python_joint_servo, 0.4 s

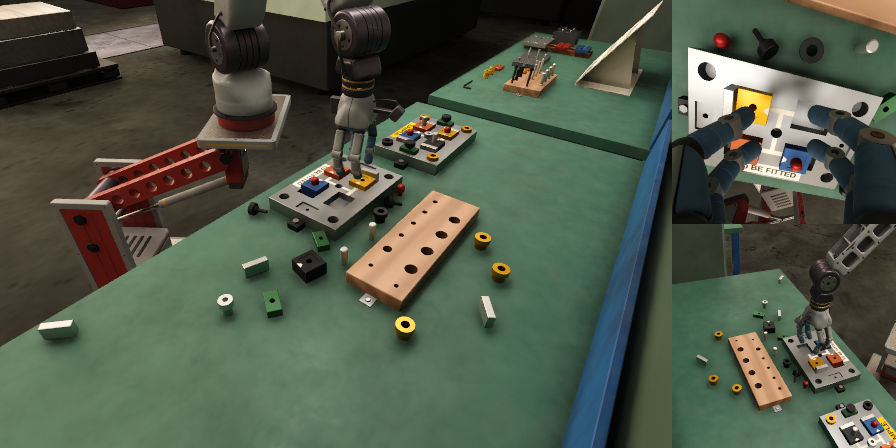R joints 49 21 121 1 38 61, 580 -343 101, 1 0 -100, -35 -94 0, 48, tips 19 -34 147, 18 30 147, -18 30 147, -18 -31 147. Torso joints 414. Base. Camera 553 -1070 503, -1 79 -61, 100 3 2
arm.servo_j([0.855, 0.374, 2.105, 0.011, 0.661, 1.065])
arm.gripper.move(0.048)
arm.move_thumb(0.019, -0.034, 0.147)
arm.move_index(0.018, 0.030, 0.147)
arm.move_middle(-0.018, 0.030, 0.147)
arm.move_ring(-0.018, -0.031, 0.147)
torso.move(0.414)
base.move(0.000, 0.000, 0.000)

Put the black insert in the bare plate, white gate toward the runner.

arm.servo_j([1.030, 0.481, 1.910, 0.002, 0.753, 0.366])
arm.gripper.move(0.081)
arm.move_thumb(0.019, -0.051, 0.147)
arm.move_index(0.018, 0.048, 0.147)
arm.move_middle(-0.018, 0.048, 0.147)
arm.move_ring(-0.018, -0.048, 0.147)
